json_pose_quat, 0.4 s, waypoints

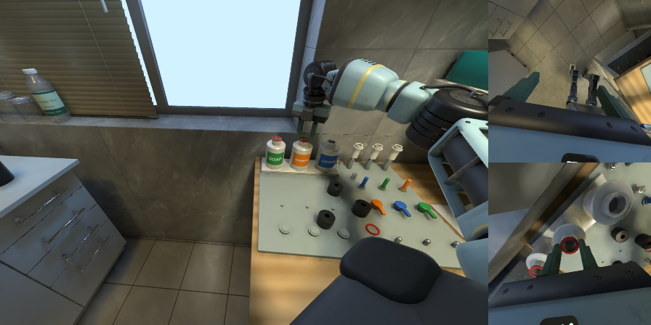R 560 -539 156, 0 0 -100, -93 -38 0, 33. L 362 236 350, 0 0 -100, 0 -100 0, 110. Base. Head -33 36. Camera 209 -48 456, 68 -44 -59, -54 -84 0
{"right": {"position": [0.560, -0.539, 0.156], "rotation": [0.000, -0.830, 0.558, 0.001], "gripper": 0.033}, "left": {"position": [0.362, 0.236, 0.350], "rotation": [0.000, 1.000, 0.001, 0.000], "gripper": 0.110}, "base": [0.000, 0.000, 0.000], "head": [-0.574, 0.637]}

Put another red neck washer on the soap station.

{"right": {"position": [0.560, -0.539, 0.154], "gripper": 0.044}, "left": {"position": [0.362, 0.236, 0.351]}}
